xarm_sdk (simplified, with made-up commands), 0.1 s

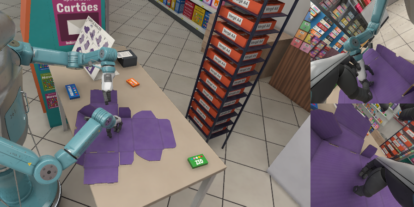R 572 0 17, 0 -1 -100, 57 82 -1, 32, tips 15 22 124, 21 67 125, 4 70 125. L 537 73 167, 0 -6 -100, -7 100 -6, 29, tips 16 -17 107, 16 -77 108, 6 -44 74. Base. Camera 567 -792 897, 19 74 -64, 98 -13 13
right.set_servo_cartesian([572.4, -0.5, 17.2, -179.5, 0.4, 145.2])
right.set_gripper_position(283)
right.move_thumb(14.9, 21.7, 124.5)
right.move_index(20.9, 67.4, 124.6)
right.move_middle(3.9, 69.9, 124.9)
left.set_servo_cartesian([536.7, 73.2, 166.6, -176.7, 0.0, -175.9])
left.set_gripper_position(253)
left.move_thumb(15.7, -16.9, 106.9)
left.move_index(16.0, -77.3, 107.8)
left.move_middle(6.4, -43.7, 74.3)
base.move(0.0, 0.0, 0.0)

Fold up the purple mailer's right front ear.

right.set_servo_cartesian([570.2, -0.7, -0.7, -179.8, 0.0, 145.1])
right.set_gripper_position(257)
right.move_thumb(19.4, 26.0, 124.5)
right.move_index(20.9, 71.9, 125.7)
right.move_middle(3.8, 70.4, 125.5)
left.set_servo_cartesian([538.1, 73.2, 164.7, -176.7, -0.1, -175.9])
left.set_gripper_position(261)
left.move_thumb(15.6, -16.2, 106.9)
left.move_index(15.9, -77.4, 107.9)
left.move_middle(6.5, -43.7, 74.1)
base.move(0.2, 0.0, 0.0)
